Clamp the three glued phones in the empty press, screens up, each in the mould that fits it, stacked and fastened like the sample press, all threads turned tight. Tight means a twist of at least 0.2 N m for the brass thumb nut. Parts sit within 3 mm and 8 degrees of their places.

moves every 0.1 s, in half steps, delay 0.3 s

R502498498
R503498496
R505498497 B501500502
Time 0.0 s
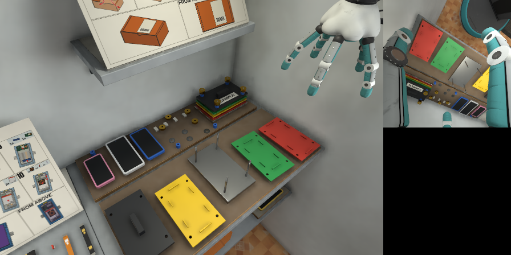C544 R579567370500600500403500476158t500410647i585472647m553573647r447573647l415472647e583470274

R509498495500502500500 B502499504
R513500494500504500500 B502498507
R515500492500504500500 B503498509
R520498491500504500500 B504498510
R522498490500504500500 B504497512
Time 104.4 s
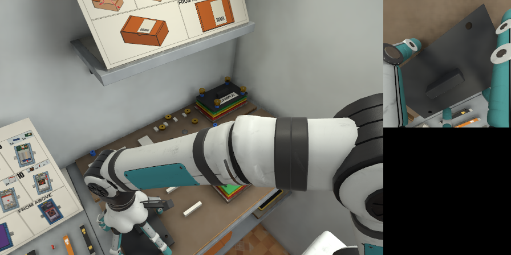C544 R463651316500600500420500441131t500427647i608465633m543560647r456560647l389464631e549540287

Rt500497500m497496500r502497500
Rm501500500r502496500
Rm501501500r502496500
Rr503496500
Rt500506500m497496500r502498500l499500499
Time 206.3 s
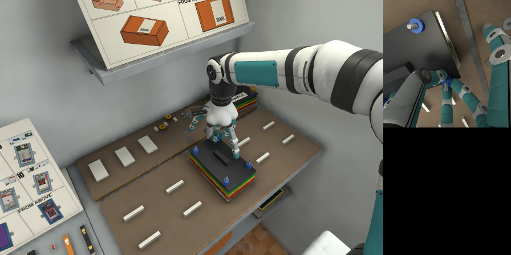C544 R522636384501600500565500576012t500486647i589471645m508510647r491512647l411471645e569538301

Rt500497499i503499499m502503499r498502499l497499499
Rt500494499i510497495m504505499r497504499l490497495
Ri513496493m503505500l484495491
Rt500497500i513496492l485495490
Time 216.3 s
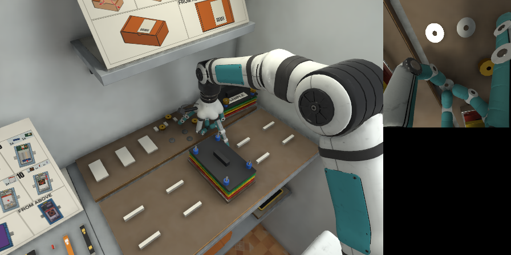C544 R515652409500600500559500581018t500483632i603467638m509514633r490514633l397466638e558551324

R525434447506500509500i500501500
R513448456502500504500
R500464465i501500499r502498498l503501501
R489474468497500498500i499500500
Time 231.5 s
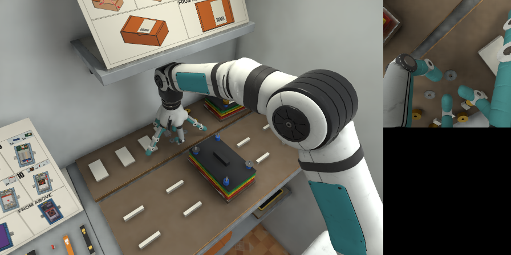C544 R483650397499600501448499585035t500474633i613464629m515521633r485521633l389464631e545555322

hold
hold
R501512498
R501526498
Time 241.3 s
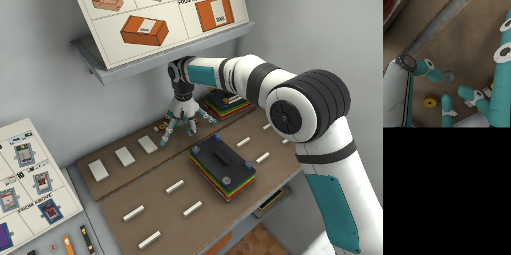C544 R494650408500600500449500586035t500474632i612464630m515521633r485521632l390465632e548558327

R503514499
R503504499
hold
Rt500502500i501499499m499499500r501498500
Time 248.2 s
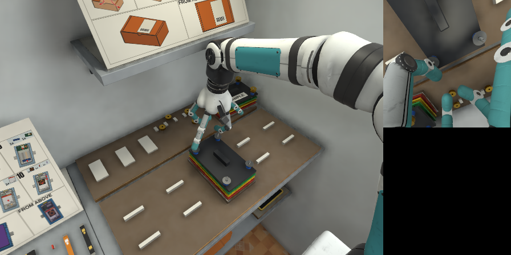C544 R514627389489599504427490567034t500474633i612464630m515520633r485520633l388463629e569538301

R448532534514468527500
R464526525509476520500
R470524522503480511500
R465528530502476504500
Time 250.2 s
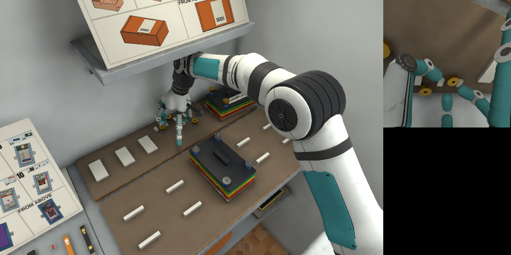C544 R480647412472596495404472502034t500474633i612464630m515520633r485520633l388463629e549561331

R508508491499502490500
R508506486501504487500
R507504485500504488500
R503502488499508490500
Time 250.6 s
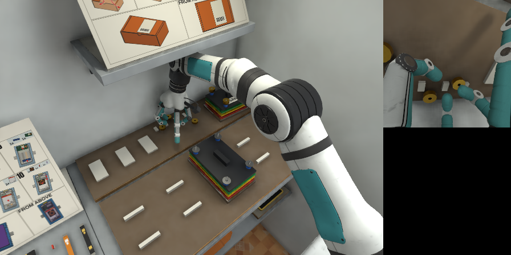C544 R480650414479597487402480509034t500474633i612464630m515520633r485520633l388463629e546568337

R498502492499516490500
R499500490499514490500
R510500483500504493500
R519498481499498497500
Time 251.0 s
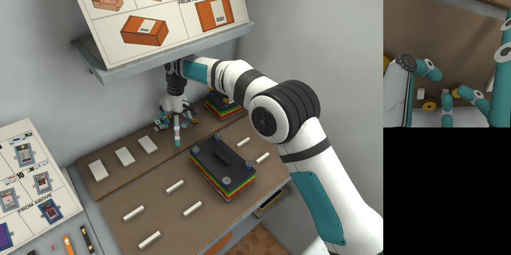C544 R482651411487598487401489513034t500474633i612464630m515520633r485520633l388463629e544568335

R522496480498496499500
R517496484
R507498493498498499500
hold
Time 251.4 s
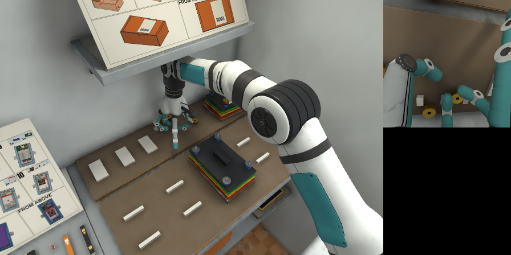C544 R483651408492599487402494517034t500474633i612464630m515520633r485520633l388463629e544565333

hold
hold
R499492502506502494500
R494488506511502490500
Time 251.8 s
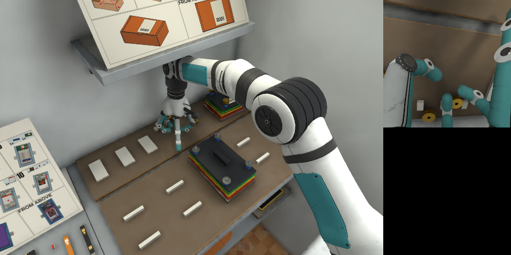C544 R485651406492599486401495516034t500474633i612464630m515520633r485520633l388463629e545565333

R493492500520500494500
R490502494527496498500
R473504486523490509500
R457506485510484518500
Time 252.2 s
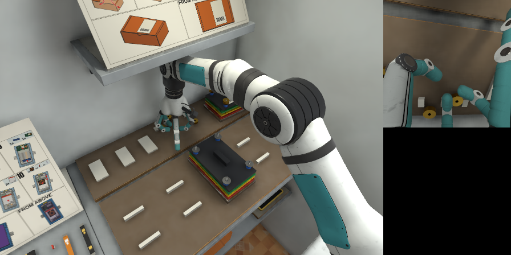C544 R484650407497600492401498517034t500474633i612464630m515520633r485520633l388463629e544563330

R456502492501484514500
R461498499497486505500
R468490502495488497500
R476486501495492492500
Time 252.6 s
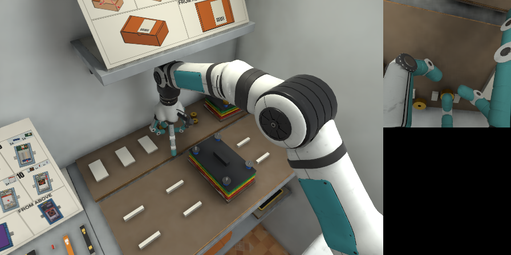C544 R478651405491599504401490509034t500474633i612464630m515520633r485520633l388463629e544559326

R487488502497496493500
hold
hold
hold
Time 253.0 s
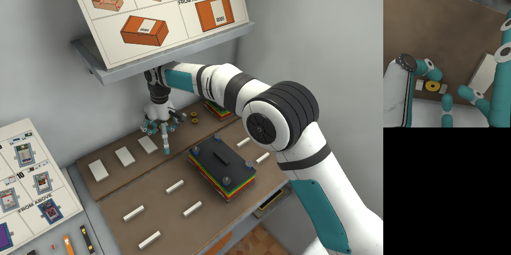C544 R470650405492600500400492501034t500474633i612464630m515520633r485520633l388463629e538566329

hold
hold
R503504502494500506500
R503510502488500509500
R505512503489500507500
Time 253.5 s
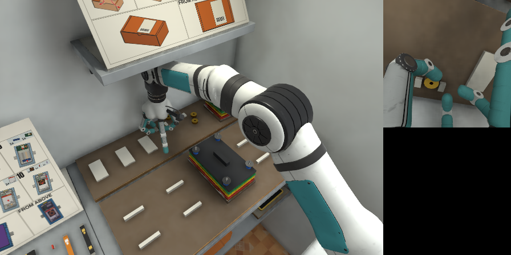C544 R470650406493600500400493500034t500474633i612464630m515520633r485520633l388463629e538566329

R501512498493500503500
R496506491
R490500482
R488498478
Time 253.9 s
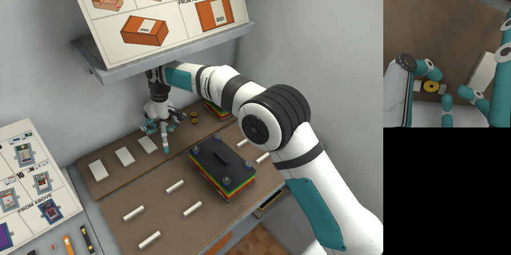C544 R470652406488599493401489501034t500474633i612464630m515520633r485520633l388463629e539568332

R487498480500502500500
R487494487496508502500
R486490492492516505500
R489492491494520506500
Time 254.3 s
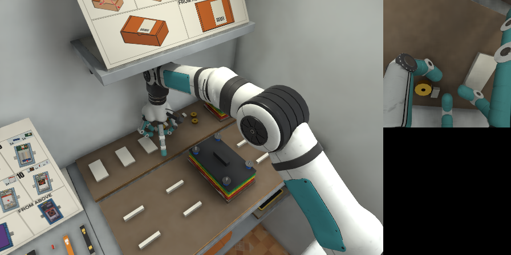C544 R467653402488599492401488501034t500474633i612464630m515520633r485520633l387463629e538568330

R495494490495518504500
R498494485498514503500
R501496484499512502500l503501503
R505498480l503501503
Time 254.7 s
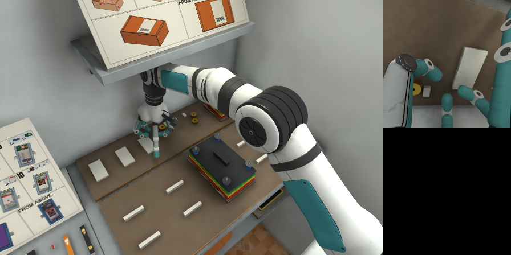C544 R464652400485598490402486513034t500474633i612464630m515520633r485520633l385463626e538567330

R510500476l507502507
R513502475l508502508
R512502472l510502510
R508504472496504500500
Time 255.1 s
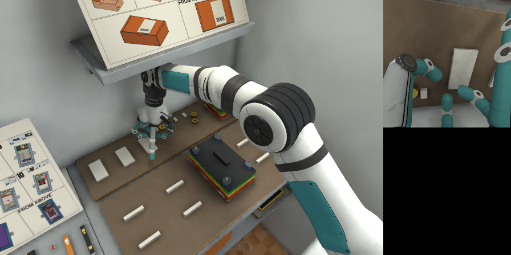C544 R464651397483598492403485520034t500474633i612464630m515520633r485520633l381462623e539563327

R504506470497510498500
R499506471497516498500l513505513
R497504475497518498500l514506514
R497502486496512500500l511507511
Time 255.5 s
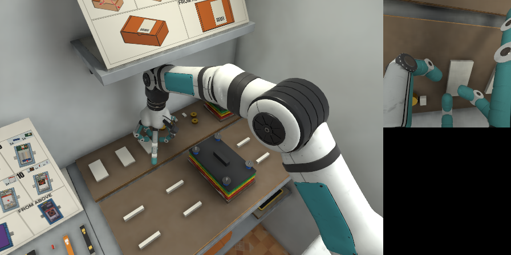C544 R467651393484598492403486522034t500474633i612464630m515520633r485520633l380460621e541560324

R500498496
Rl500501501
Rl498500498
R503498499l497500497
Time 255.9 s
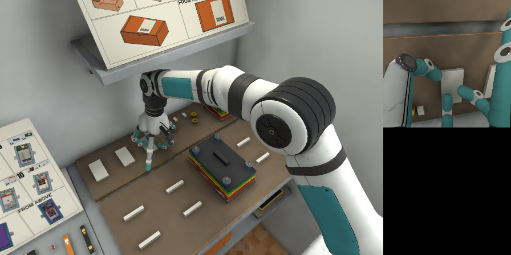C544 R466652388485599493406488533034t500474633i612464630m515520633r485520633l392464634e541558322

R505488496l497499497
R506480494502500501500l495499496
R504480493509498501500l494498495
R495486497515494502500l494498494
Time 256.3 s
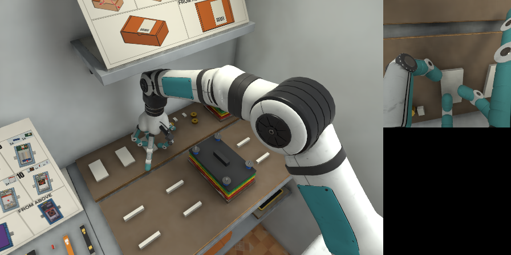C544 R466651388485599492407488534034t500474633i612464630m515520633r485520633l393465634e541558322

R474492505517492510500l497498497
R455500512513494517500l497499497
R453498516507494519500
R459494513503494514500l498499498
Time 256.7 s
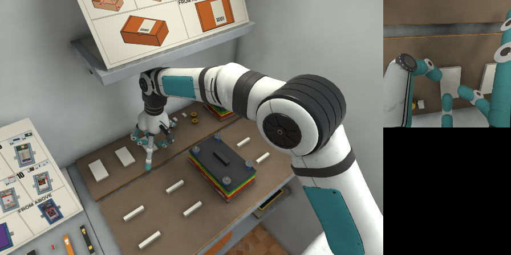C544 R465648388483599499406484530034t500474633i612464630m515520633r485520633l389464631e542555318

R469490512500494507500
R476488509500496504500
R487492506
R497496501501498503500
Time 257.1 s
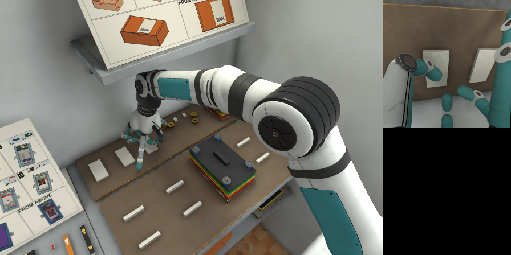C544 R456648391473596503407473525034t500474633i612464630m515520633r485520633l388464630e541556319

R503498499
hold
hold
hold
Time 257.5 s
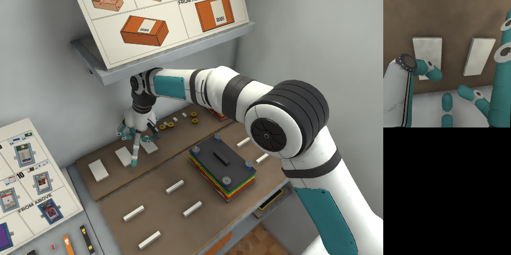C544 R452647392471596502407471523034t500474633i612464630m515520633r485520633l387463629e539558320

hold
R503498502
hold
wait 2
R506506506491502492500
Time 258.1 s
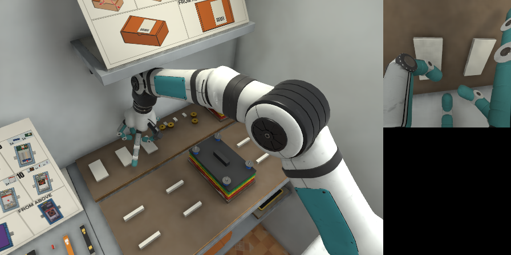C544 R452647392471596502407471523034t500474633i612464630m515520633r485520633l387463629e539559321

R510514511485504486500
R508520510485502486500
R506516501489500491500
R509506489493498496500
R513498480496498500500
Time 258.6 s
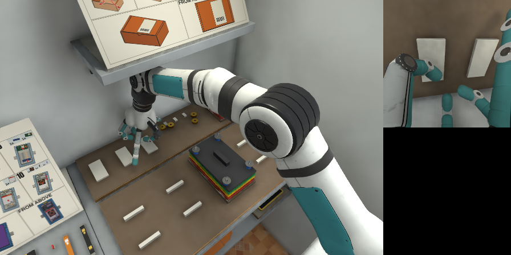C544 R453649393476597497406478526034t500474633i612464630m515520633r485520633l387463629e537563324

R512494477497504501500
R509498477500512500500
R502498485500520500500
R495498492498524496500
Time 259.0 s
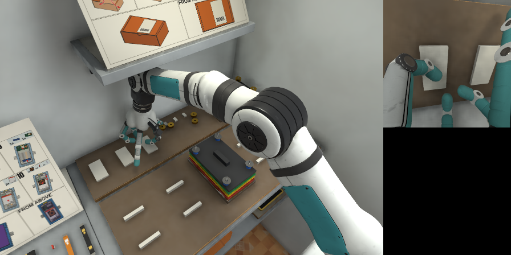C544 R454651392480598491405483526034t500474633i612464630m515520633r485520633l387463629e535565325

R496500495496520491500
R500504493496512488500
R507502488494500487500
R512498484493492489500
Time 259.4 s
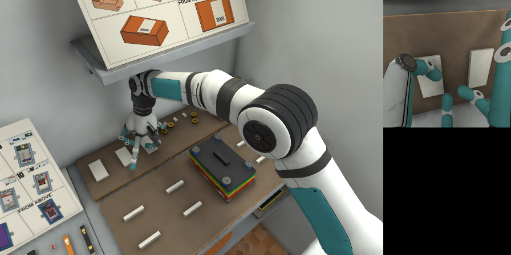C544 R454651388481598493410486540034t500474633i612464630m515520633r485520633l387463629e535563323

R510496487496492495500
hold
Rl499500499
Rl501501501
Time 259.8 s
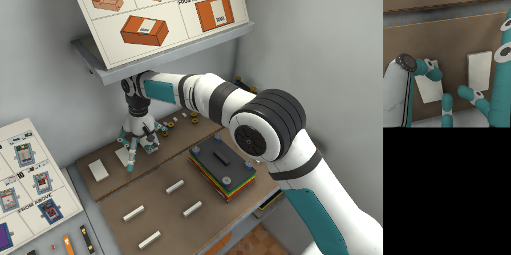C544 R456651386490599489409495540034t500474633i612464630m515520633r485520633l387463629e533565324

Rl501500500
Rl501500501
Rl499499499
hold
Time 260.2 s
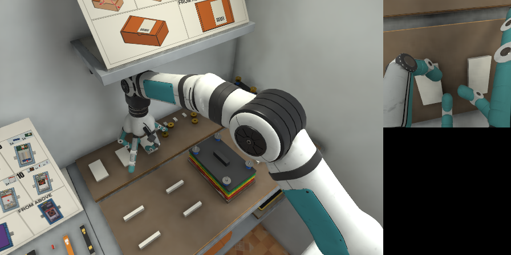C544 R456651385490599489408495539034t500474633i612464630m515520633r485520633l387463629e534565324

R502498501l498499498
R500492504499502497500
R499488506503502495500
R498490503514500490500
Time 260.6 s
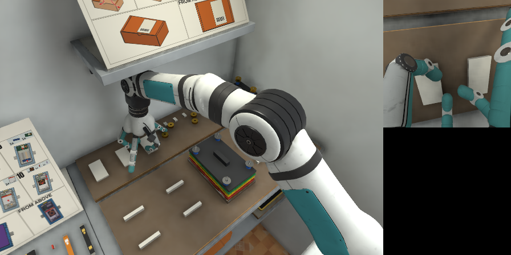C544 R456651385490599488408495539034t500474633i612464630m515520633r485520633l388463630e533565324

R501494503521498489500
R505498510522500502500
R511500521517502518500
R515490537514500527500
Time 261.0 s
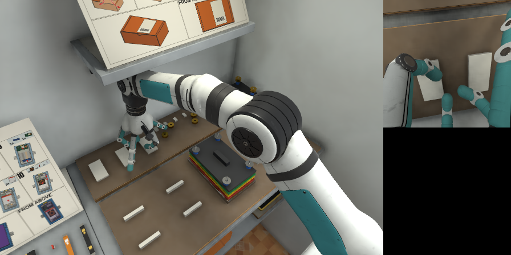C544 R455650386494600492408498540034t500474633i612464630m515520633r485520633l387463629e532566323

R514484546508500529500
R510482541502500523500
R505486529501500514500
R503490514
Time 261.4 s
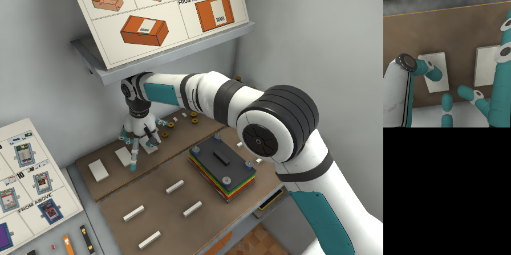C544 R456649393483598507410481539034t500474633i612464630m515520633r485520633l387463629e538559320

hold
hold
R504498500
R509504505498498496500
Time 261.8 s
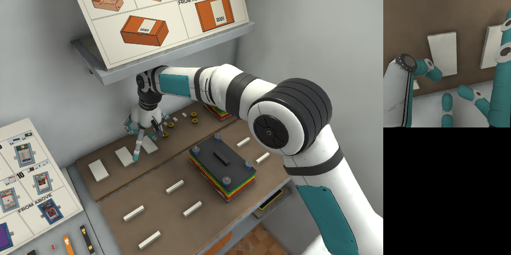C544 R457647398474596507412473539034t500474633i612464630m515520633r485520633l387463629e540558322

R514512508493498493500
R514518508490496489500
R512516503490492486500
R511514497488490485500
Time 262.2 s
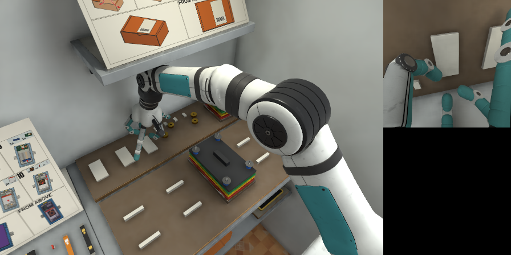C544 R458648399477597504411477539034t500474633i612464630m515520633r485520633l387463629e539560324

R509512494487490487500
R508506486491494492500
R507500481496498495500
R509496477
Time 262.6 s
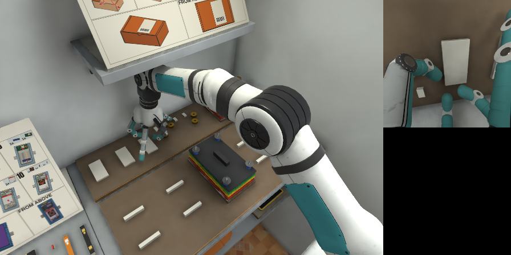C544 R460652399486599496407488535034t500474633i612464630m515520633r485520633l387463629e537565327

R509498477
R509496477499500502500
R509496477
R507496485499500502500
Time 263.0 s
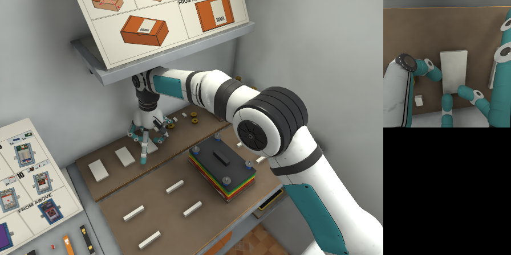C544 R462652395489599493406492533034t500474633i612464630m515520633r485520633l387463629e536566327

hold
hold
hold
R502488504506498499500
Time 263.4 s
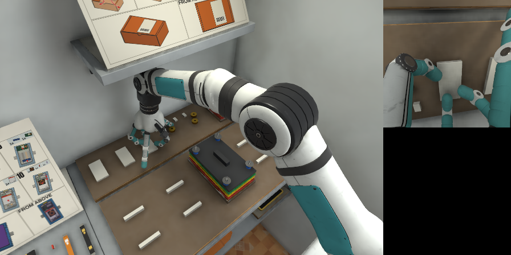C544 R463652391488599492406491533034t500474633i612464630m515520633r485520633l387463629e537562324

R502480504510498499500
R509482496514496499500
R518490485514496499500
R524496480
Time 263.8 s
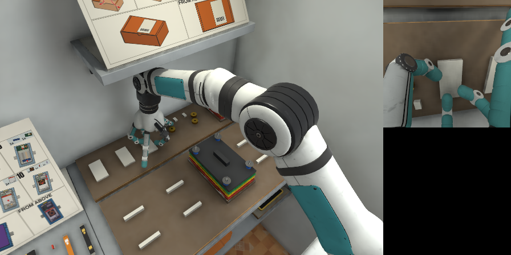C544 R463650392489599495406491532034t500474633i612464630m515520633r485520633l387463629e538561323

R526498476
R527496475
R526492476
R517494484
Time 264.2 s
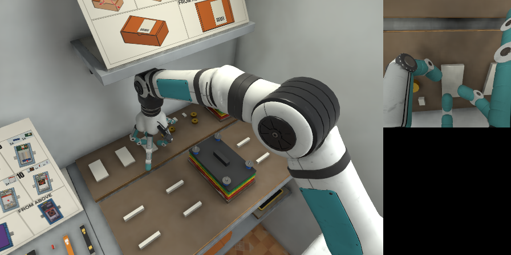C544 R466649389489599501405489530034t500474633i612464630m515520633r485520633l387463629e541556319

R508496495
hold
hold
Rm500501500r499501500
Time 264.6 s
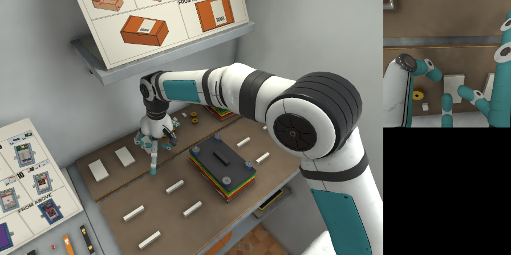C544 R470649385489599502405489530034t500474633i612464630m515520633r485520633l387463629e544552315

Rt500493506i498501502m505507506r495507506l504502503
Rt500477514i489503509m516522515r484522515l512504510
Rt500456515i480506513m527537515r473537515l521507514
Rt500450508i477507513m532543507r468544507l522507513
Rt500463501i483506508m522530500r478530500l517506509
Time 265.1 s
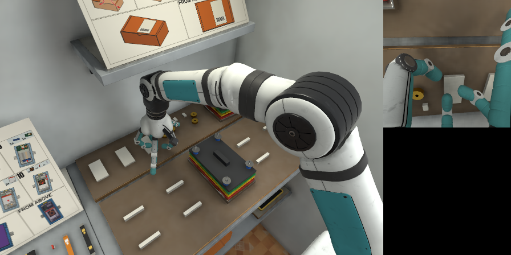C544 R470648385489599501405489530038t500473634i611464631m516522634r484522634l388463630e544552315

Rt500477497i492503504m513518497r487518497l509503504
hold
hold
hold
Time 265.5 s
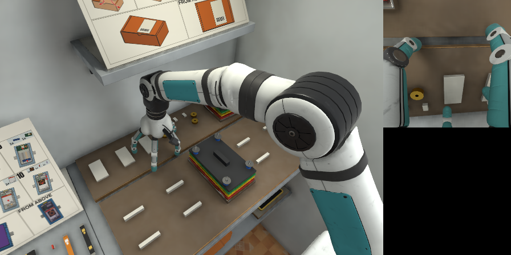C544 R470649385489599501405489530145t500421649i589471645m548565649r452566649l411471645e544552315

hold
R509494505504494498500t500505500i498501500m499499500r501499500l502501500
R514492508507488497500t500508500i495502500m497496500r503496500l506502500
R515490509507484497500t500510500i492503500m495493500r505493500l508503500
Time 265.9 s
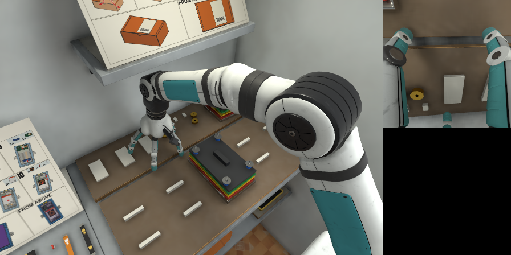C544 R470649385489599501405489530158t500410646i586472647m553572647r447573647l414472646e544552315

R517492510507484497500t500510500i490503500m494492500r506492500l510503500
R518494513506484499500t500508500i490503499m494492499r506492499l510503500
R516494512506484499500t500506500i490503500m494492500r506492500l510503500
R516494512506486499500t500504500i490503500m494492500r506492500l510503500
